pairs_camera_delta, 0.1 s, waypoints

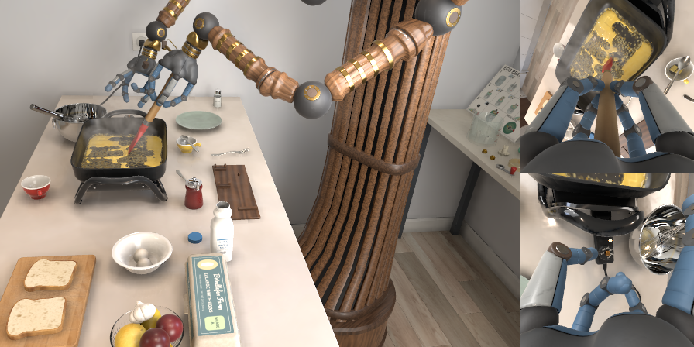R -499 -287 1870, -34 94 9, -81 -34 48, 55, tips 0 -37 179, 141 0 160, 0 38 178, 26 0 113. L -327 -244 1558, -57 75 33, -8 -45 89, 20, tips 0 20 178, 21 1 179, 1 -20 178, -19 0 178. Base. Camera 844, 8 -87 -49

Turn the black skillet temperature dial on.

R: position x=-1 y=+1 z=+0 rotation rx=+0.1 ry=-0.7 rz=-0.4 grip=+1 thumb thumb_x=+0 thumb_y=-1 thumb_z=+0 index index_x=-1 index_y=+0 index_z=+0 middle middle_x=+0 middle_y=+1 middle_z=+0 ring ring_x=+0 ring_y=+0 ring_z=+0 | L: position x=+19 y=-32 z=+3 rotation rx=+1.3 ry=+4.6 rz=-7.9 grip=-15 thumb thumb_x=-2 thumb_y=-18 thumb_z=-11 index index_x=-30 index_y=-1 index_z=-19 middle middle_x=+0 middle_y=+27 middle_z=-17 ring ring_x=+28 ring_y=+0 ring_z=-18 | base forward=+0 left=+0 turn_left=+0.0
